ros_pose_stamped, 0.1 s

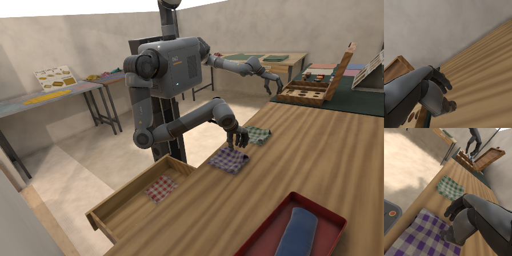R 402 -29 858, -1 -4 -100, 16 99 -5, 32, tips 17 23 123, 26 71 124, 6 71 124, -15 71 121. L 411 472 963, 21 3 -98, -96 -19 -21, 28, tips 17 -25 124, 26 -69 125, 6 -69 125, -15 -69 121. Base. Camera 749 -716 1379, -58 66 -47, 78 61 -11
right_pose: {position: {x: 0.4016, y: -0.0293, z: 0.8581}, orientation: {x: -0.079, y: -0.997, z: 0.022, w: 0.003}}
right_gripper: {position: 0.0321}
right_thumb: {thumb_x: 0.0167, thumb_y: 0.0226, thumb_z: 0.1235}
right_index: {index_x: 0.0257, index_y: 0.0713, index_z: 0.1243}
right_middle: {middle_x: 0.0056, middle_y: 0.0711, middle_z: 0.1243}
right_ring: {ring_x: -0.0148, ring_y: 0.0713, ring_z: 0.1206}
left_pose: {position: {x: 0.4105, y: 0.4720, z: 0.9627}, orientation: {x: -0.767, y: 0.633, z: -0.072, w: 0.077}}
left_gripper: {position: 0.0279}
left_thumb: {thumb_x: 0.0169, thumb_y: -0.0246, thumb_z: 0.1236}
left_index: {index_x: 0.0255, index_y: -0.0688, index_z: 0.1247}
left_middle: {middle_x: 0.0056, middle_y: -0.0691, middle_z: 0.1247}
left_ring: {ring_x: -0.0146, ring_y: -0.0693, ring_z: 0.1211}
base: {forward: 0.0000, left: 0.0000, turn_left: 0.000}

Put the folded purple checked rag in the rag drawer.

right_pose: {position: {x: 0.4027, y: -0.0200, z: 0.8491}, orientation: {x: -0.083, y: -0.996, z: 0.019, w: -0.002}}
right_thumb: {thumb_x: 0.0168, thumb_y: 0.0225, thumb_z: 0.1235}
right_index: {index_x: 0.0258, index_y: 0.0712, index_z: 0.1243}
right_ring: {ring_x: -0.0148, ring_y: 0.0712, ring_z: 0.1206}
left_pose: {position: {x: 0.4107, y: 0.4720, z: 0.9627}, orientation: {x: -0.767, y: 0.633, z: -0.072, w: 0.077}}
left_gripper: {position: 0.0280}
left_thumb: {thumb_x: 0.0168, thumb_y: -0.0247, thumb_z: 0.1236}
left_index: {index_x: 0.0253, index_y: -0.0688, index_z: 0.1247}
left_middle: {middle_x: 0.0056, middle_y: -0.0690, middle_z: 0.1247}
left_ring: {ring_x: -0.0150, ring_y: -0.0696, ring_z: 0.1213}
